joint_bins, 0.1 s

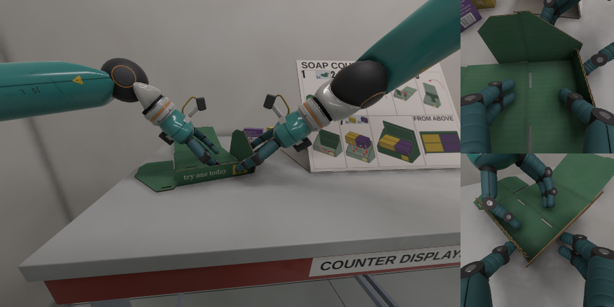R joints 123 51 -125 101 -143 -8 -33, 537 12 31, 23 73 -65, 97 -24 7, 66, tips 0 -42 146, 12 42 147, -12 40 146. L joints 62 57 -40 106 -104 57 -107, 549 94 22, 33 -59 -73, -91 -40 -9, 66, tips 0 42 145, 12 -41 146, -12 -41 147. Torso joints 431. Base. Head 7 19. Camera 193 11 159, 94 11 -32, 12 -99 0

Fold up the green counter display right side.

128 127 129 129 128 129 128 126 128 128 128 128 128 128 128 128 128 128 128 128 128 128 128 128 137 128 128 128 128 128 128 128 128 128 128 128 128 128 128 128
